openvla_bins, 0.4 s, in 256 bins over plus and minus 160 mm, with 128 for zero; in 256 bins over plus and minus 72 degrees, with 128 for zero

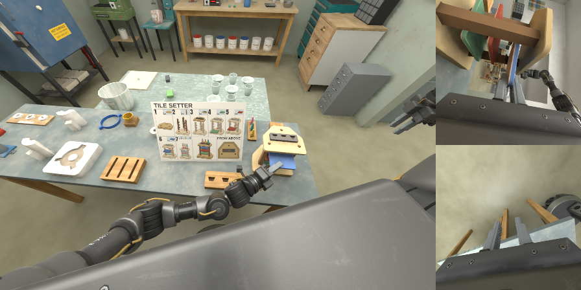R 723 -70 588, -1 58 82, -30 78 -55, 30. L 243 83 583, 84 -44 32, 0 -59 -81, 9. Base. Camera 671, 0 -58 -81

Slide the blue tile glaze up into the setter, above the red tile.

128 128 128 128 128 128 69 132 104 147 128 128 128 14 128 128 128
